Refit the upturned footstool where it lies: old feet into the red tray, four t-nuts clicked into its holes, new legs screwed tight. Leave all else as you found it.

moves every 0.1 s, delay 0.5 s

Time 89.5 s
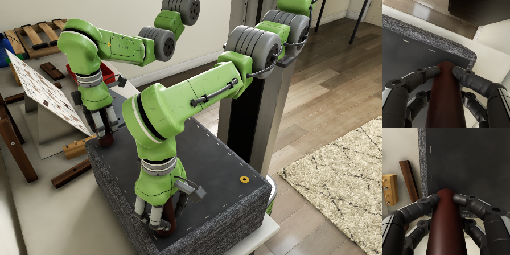C539 R439627402500600500543500410017t519484646i518517646m482517646r482483646e473593465 L486627334500600500425500434017t519516646i518483646m482482646r482517646e533567396

R500501502500563500500t499505499i501493498m501493498r501508498 L501500502500563500500t500495499i501507498m501508498r501493498e499500499
R500501502500559500500t500499500i500501500m500501500r500499500 L501500502500559500500t500501500i500499500m500499500r500501500
R500501502500538500500t500499500i500501500m500501500r500499500 L501500502500538500500i500499500m500499500r500501500
Rt500499500i500502500m500501500r500499500 Lt499502500i500499500m500498500r500501500
Rt500498500i500502500m500502500r500498500 Lt499502500i500499500m500498500r500502500
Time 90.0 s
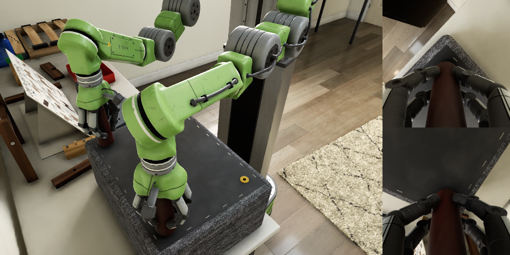C539 R439627402500600500437500422017t519484646i518517646m482517646r482483646e473592465 L486627334500600500408500539017t519516646i518483646m482482646r482517646e533568396

Rt500497500i500504500m500504500r500496500 L501500502500500500500t499505500i500496500m500496500r500504500
Rt500497499 Lt500506500i500495500m500495500r500505500
Rm500502500 Lt500505500i500495500r500503500
R501498501500496500500i500500499r500500499 L501498501500496500500t500502500i500498500m500499500
R501498501500475500500t499499500i500501500r500501500 L501498501500475500500i500501500m500501500
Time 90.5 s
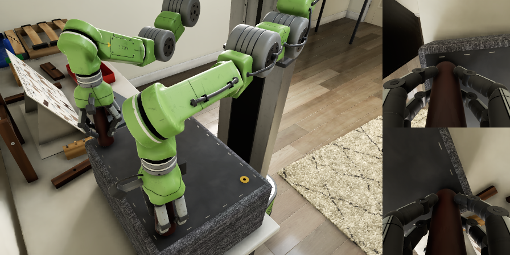C539 R439627402500600500402500479023t519481647i518520646m482520646r482480646e473593465 L486627334500600500453500588023t519519647i518480646m482479646r482520646e533567396

R501499501500452500500t499499501m500501500r500499500 L501498501500452500500t500499500i500501500
R500500502500440500500r500499501 L501499501500440500500
R500499501500439500500 L501499501500438500500
R500499501500438500500t500499500 L501500501500438500500
R501499501500437500500 L500499502500437500500
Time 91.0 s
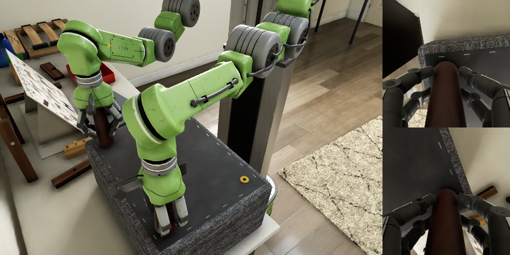C539 R438627402500600500404500473030t519477646i518523646m482523646r482477646e473592465 L486627334500600500448500586034t519525647i518475646m482475646r482524646e533567396

R501499502500437500500 L501499502500437500500
R501499502500438500500 L500499502500438500500
R500499501500438500500 L501499501500438500500
R500500501500438500500 L500499501500438500500
R500499501500438500500 L501500501501437500500
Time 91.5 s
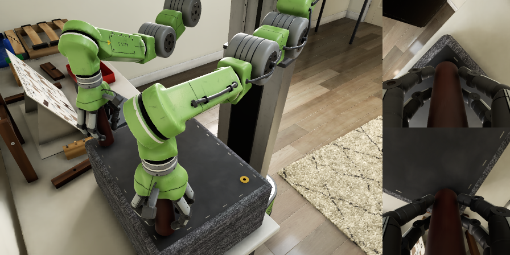C539 R438627401500600500478500403032t518476647i518524646m482524647r482476647e474588466 L486627334499600500400499495032t519524647i518476646m482476646r482524646e533573396

R500499502500438500500 L501499502501438500500
R501499502500437500500 L501498502500437500500
R501499502500437500500 L501499502500437500500
R501499501500438500500 L501500501500438500500
R500500501500438500500 L501499501501438500500
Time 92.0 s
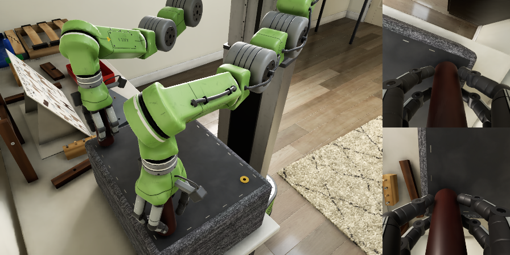C539 R438627401500600500578500437032t518476646i518524646m482524647r482476647e474584468 L486627334500600500461500408032t519524647i518476646m482476646r482524646e533577395

R500500501500438500500 L500499501501438500500
R500499501500437500500 L500499502500437500500
R501499501500437500500e500483501 L501499502500437500500
R501499502500438500500 L501499502500438500500
R501499502499438500500e500494500 L501499501500438500500e499500498
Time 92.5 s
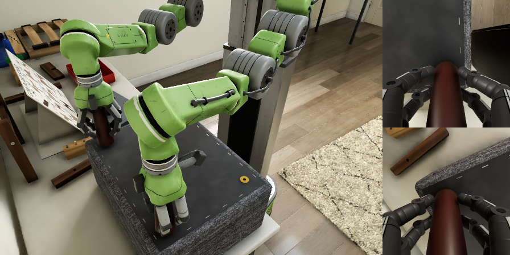C539 R439627402500600500590500543032t518476646i518524646m482524647r482476647e475578469 L486627334500600500566500425032t519524647i518476646m482476646r482524646e533581395

R501499501499437500500t500502500i500498500m500497500r500503500e499503499 L501499501500437500500t500497500i500502500m500502500r500498500e499500498
R500499501500438500500t500505500i500496500m500495500r500505500 L501499502500437500500t500495500i500504500m500504500r500496500
R500499501500438500500r500505500e498500497 L501499502500437500500t500495500i500504500r500496500e500500499
R500499501500437500500t500505500i500496500m500495500r500505500 L501499501500437500500t500495500i500504500m500504500r500496500
R500500502500445500500t500499500i500496500m500500499r500500499 L501499501500446500500t500499500i500504500m500501500r500496500
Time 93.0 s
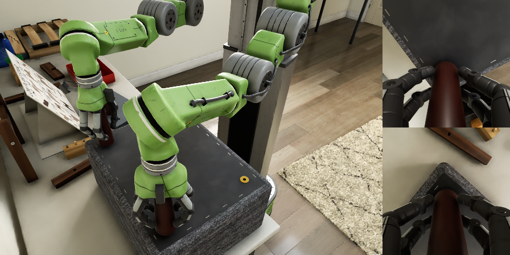C539 R439627402500600501500499600032t518476646i518524646m482524647r482476647e475572470 L486627334500600500596500527032t519524647i518476646m482476646r482524646e532582394

R500499501500487500500i500496500m500501500r500500499 L501498501500487500500i500499500m500499500r500499500
R500499502500533500500t500505499i500496499m500494498r500508498e499502498 L501499501500533501500t500491497i500510497m500510497r500491497e499498498
R501499502500557500500t500514496i500485494m500482494r500520494 L501499502500557501500t500483494i500521492m500521492r500480492
R501500501500562500500t500520492i500475488m500472488r500529487 L501499501499562500500t500481492i500526488m500526489r500474488
R501500501500563500500t500521491i500472486m500472487r500531485 L501499501499563500500t499481491i500527487m500527487r500473487
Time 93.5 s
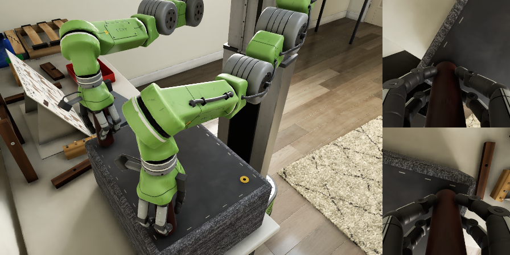C539 R439627401500600500410500544024t518480647i518520646m482520647r482479647e475571470 L486627334500600500518500598024t519520647i518479647m482479646r482520646e532583394

R500499502500563501500t500519491m500471486r500529486 L501499502500563500500
R500499501500563501500m500472487 L501498501500563500500
R500499501500563501500t499518492 L501498502500563500500
R500499501500563500500 L501498502499563500500
R500499501500562500500 L501498502499563500500
